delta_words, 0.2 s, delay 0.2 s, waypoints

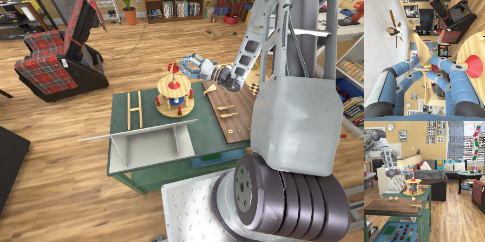R 10 410 616, -89 -3 45, -1 100 4, 17, tips 18 -16 146, 18 17 147, -18 12 145, -18 -12 145. Base. Camera 703, 0 82 57, 100 0 0

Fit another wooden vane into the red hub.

R down 3 close 15t500504498i500495499m500500500r500500500 B500500500
